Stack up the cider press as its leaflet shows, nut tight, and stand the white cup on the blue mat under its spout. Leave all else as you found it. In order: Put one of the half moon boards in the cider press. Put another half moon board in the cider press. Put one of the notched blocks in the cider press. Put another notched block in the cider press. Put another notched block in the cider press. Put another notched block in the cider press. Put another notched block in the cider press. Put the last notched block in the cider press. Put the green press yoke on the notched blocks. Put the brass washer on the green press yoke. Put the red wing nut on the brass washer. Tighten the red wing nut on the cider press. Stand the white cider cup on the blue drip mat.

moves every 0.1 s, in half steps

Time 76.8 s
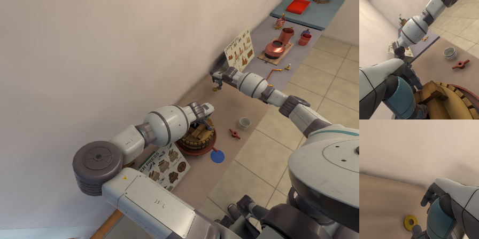C558 R559765497499600504466495594033t523521638i523595640m508554593e647700385 L521712379487598513437502422041t522472653i530410655m506412655e438612278

Lt500499500
L501490498
L505470497i500502500e502474494
L507446491500496500500i500505500e504456488
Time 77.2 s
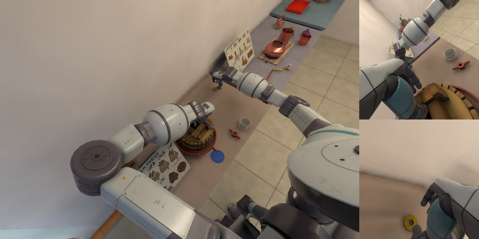C558 R559765497499600504466496594033t523521638i523595640m508554593e647700385 L521709379487598513437501422041t522472653i529407655m506412655e438610278

L508426486498492499500e505444481
L501416480498490499500t500505500i500498500m499496500
L483418476497486498500
L460436471495480496500
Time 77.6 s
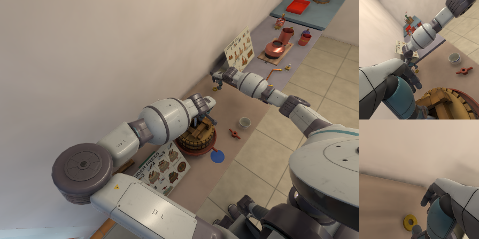C558 R559765497498600504466496594033t523521638i523595640m508554593e647700385 L521693375487599511443501418046t522475653i529409655m506409655e438599271

L436452467495478496500e481470434
Re500496500 L418472465494478498500e477480426
L403490464496476499500e472498422
L397510462495476496500e469514420
